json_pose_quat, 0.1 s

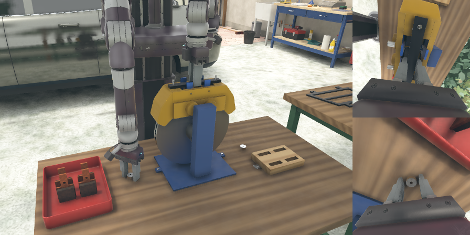R 378 -244 715, 1 0 -100, -74 -67 -1, 40. L 374 4 1051, 1 0 -100, 100 1 1, 23. Base. Camera 1196 -398 1377, -82 33 -46, 37 93 1
{"right": {"position": [0.378, -0.244, 0.715], "rotation": [0.001, -0.914, 0.406, -0.006], "gripper": 0.040}, "left": {"position": [0.374, 0.004, 1.051], "rotation": [0.004, 0.704, 0.710, 0.004], "gripper": 0.023}, "base": [0.000, 0.000, 0.000]}

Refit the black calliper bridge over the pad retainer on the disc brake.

{"right": {"position": [0.379, -0.244, 0.715]}, "left": {"position": [0.374, 0.005, 1.049], "rotation": [0.004, 0.704, 0.710, 0.003], "gripper": 0.000}}
